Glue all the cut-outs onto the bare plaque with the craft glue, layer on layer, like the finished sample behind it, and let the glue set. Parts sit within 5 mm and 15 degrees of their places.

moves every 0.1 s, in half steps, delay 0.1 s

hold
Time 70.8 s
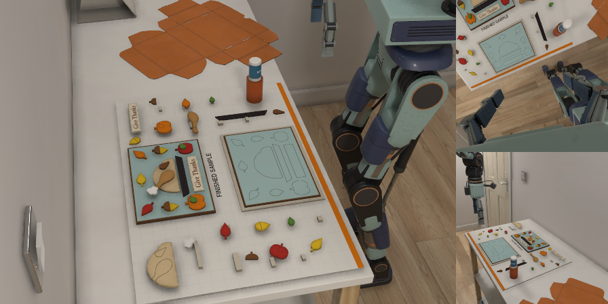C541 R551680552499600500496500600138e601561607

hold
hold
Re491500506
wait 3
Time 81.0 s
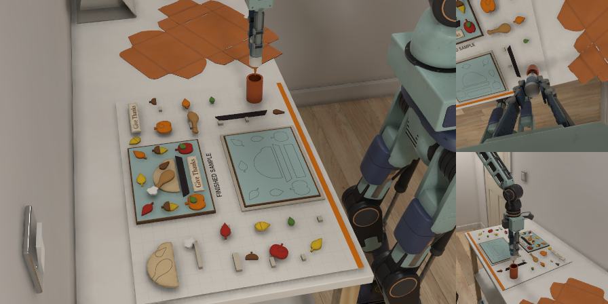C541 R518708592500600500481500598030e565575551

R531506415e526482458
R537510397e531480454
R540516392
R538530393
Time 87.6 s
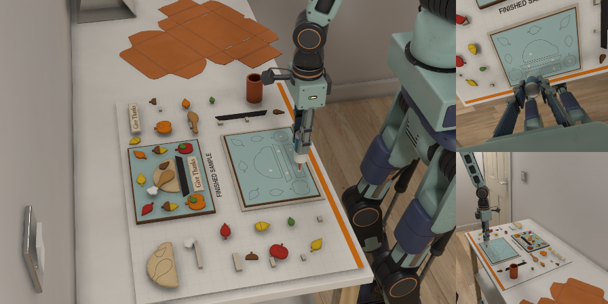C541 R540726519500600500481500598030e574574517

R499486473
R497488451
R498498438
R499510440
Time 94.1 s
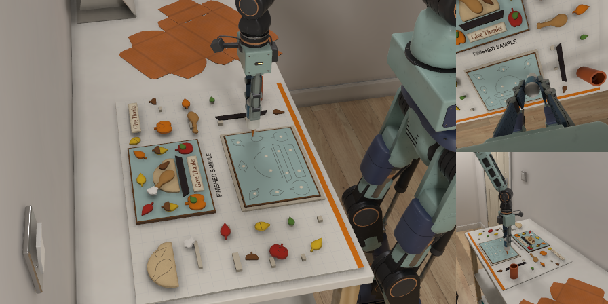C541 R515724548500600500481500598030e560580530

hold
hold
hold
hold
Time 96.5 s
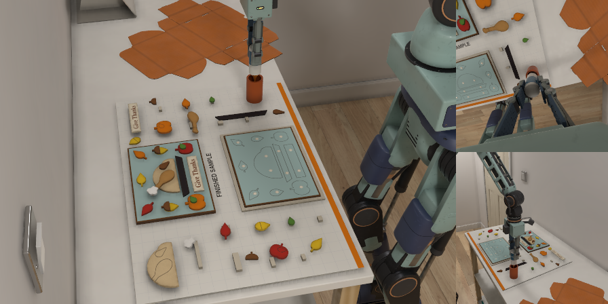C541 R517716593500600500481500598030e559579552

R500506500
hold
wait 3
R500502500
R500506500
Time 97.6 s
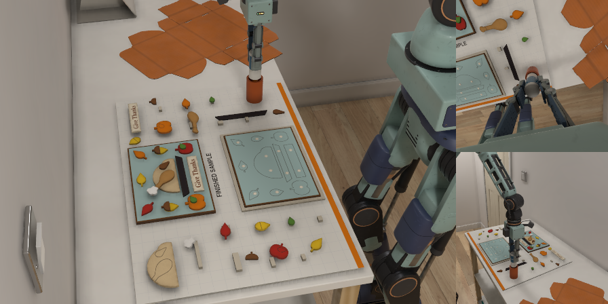C541 R517719593500600500481500598030e557581553

R502510499
R502510499
R500510500
R500510500
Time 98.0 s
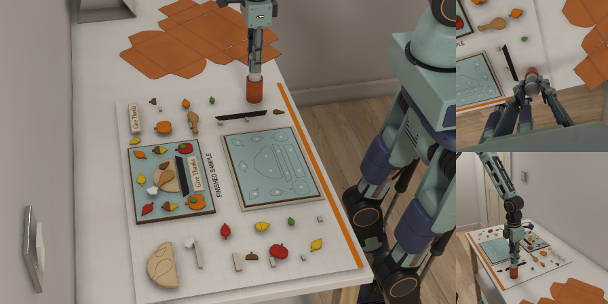C541 R517721593500600500481500598030e556582554

R500510500
R500510500
R500510500
R500510500
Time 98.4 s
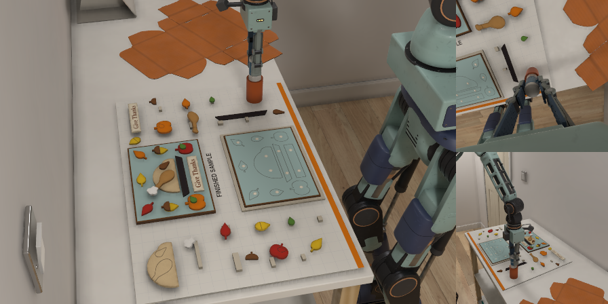C541 R517723593500600500481500598030e555583555

R500508500500500500515
hold
hold
R500500500
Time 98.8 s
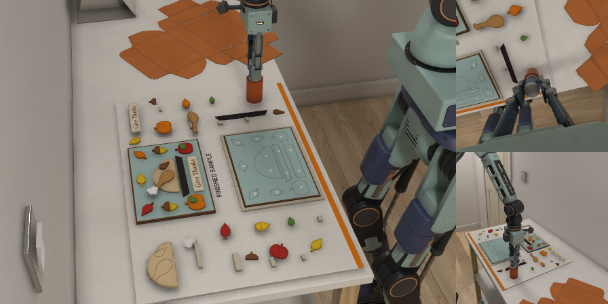C541 R517725593500600500481500598037e554584555

hold
hold
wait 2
R500492500
R500480500
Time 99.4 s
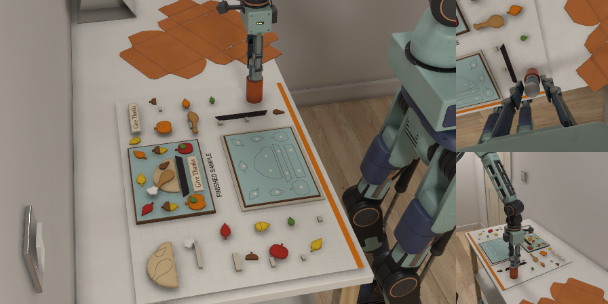C541 R517725593500600500481500598046e554584556

R500458500
R499440498
R496440493
R489454482500500500482e519482470
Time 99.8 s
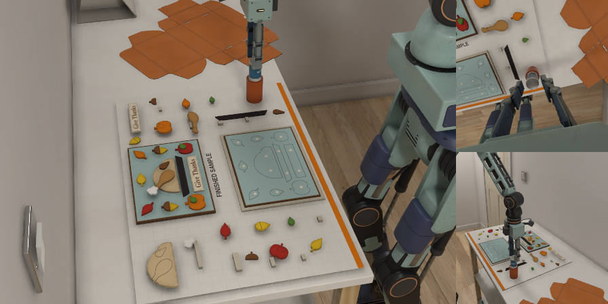C541 R517715593500600500481500598046e559580553

R470480456e500496463
R455506433e485510460
R451536424e468526465
R455560431
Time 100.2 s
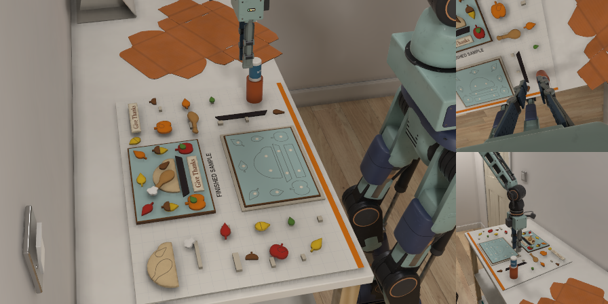C541 R510712582500600500481500598028e560578546

R469580452
R484588477
R494586493
R500576500
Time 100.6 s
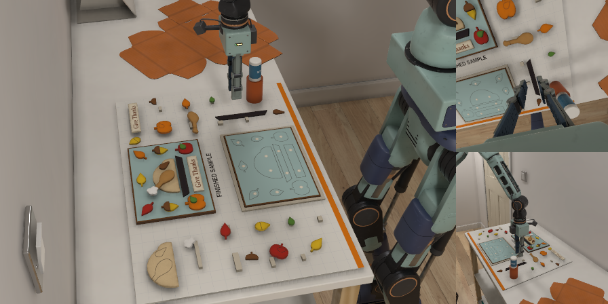C541 R504730573500600500481500598028e549588542

R500550500
R500526500
R500510500
hold
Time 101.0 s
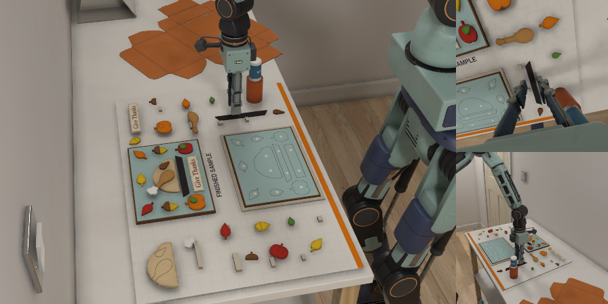C541 R504740573500600500481500598027e544595546

hold
R504498501
R506500500
R506506500
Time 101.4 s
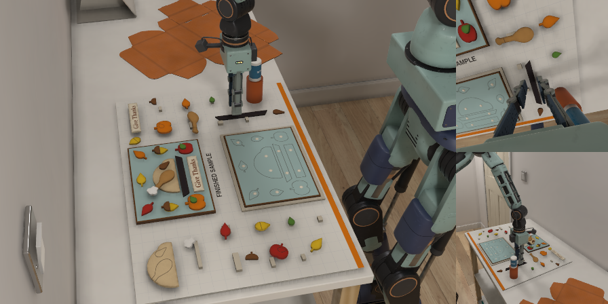C541 R505740574500600500481500598027e544595546

R506512500502500499500
R504522501
R502528499
R500524500
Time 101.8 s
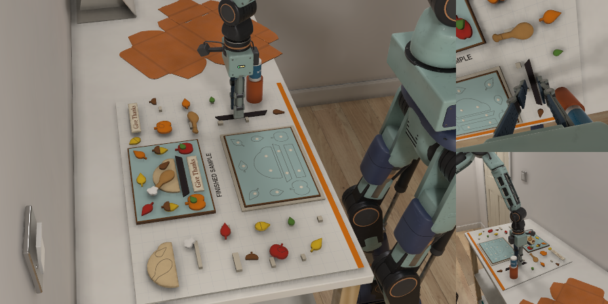C541 R506743573500600500481500598028e543597546

R500514500
R500506500
hold
hold
R500500500500500500482
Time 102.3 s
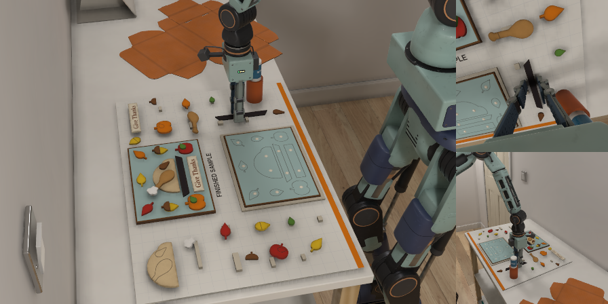C541 R506746574500600500481500598027e541599547

hold
hold
hold
hold
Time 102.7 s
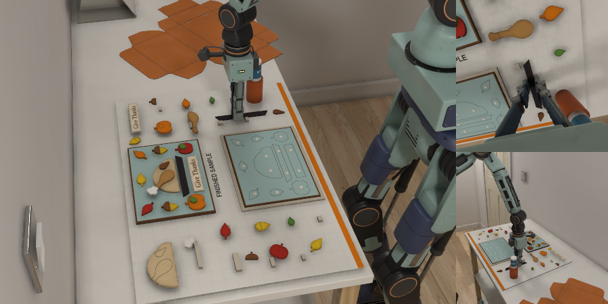C541 R506746574500600500481500598015e541599547

hold
R500496500500500500493
R500490500
R500476500
R502460499500498500500
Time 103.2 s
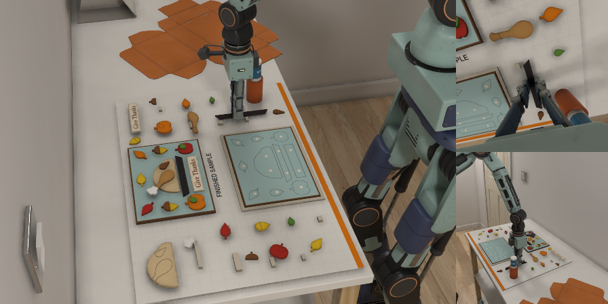C541 R506744574500600500481500598015e542598547

R506454490500490500500
R514466474499478498500
R527480452499456498500
R540492425500432500500
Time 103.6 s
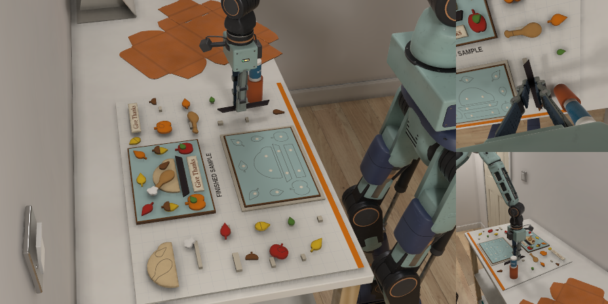C541 R508736570500600500469500595015e546592545

R550496406500416500500e528470474
R554498399500406500500e527474468
R555498396499404498500
R557498396499404498500
